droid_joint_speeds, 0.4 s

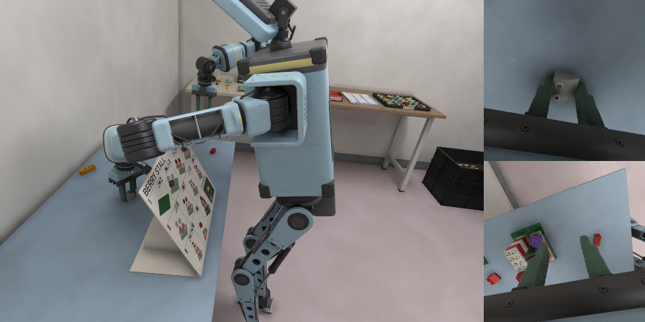R joints 129 59 -124 115 -85 72 135, 426 -314 184, 1 0 -100, -99 -11 -1, 44. L joints 94 39 -107 87 81 -65 -145, 497 237 13, 0 0 -100, 30 95 0, 31. Torso joints 481. Base. Camera -69 1030 681, 18 -86 -47, -96 -25 9

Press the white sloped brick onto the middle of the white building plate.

[0.00, 0.00, 0.00, 0.00, 0.00, 0.00, 0.00, 0.60, 0.18, 0.14, 0.09, 0.23, 0.08, -0.21, 0.03, 1.00, 0.000, 0.000, 0.000, 0.000]
